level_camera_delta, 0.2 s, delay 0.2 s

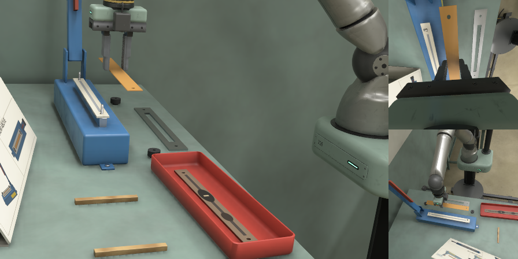R -140 285 1275, 0 100 0, 94 0 34, 29. Camera 422, 3 31 95, 100 -9 0

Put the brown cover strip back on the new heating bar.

R450512466500500500491
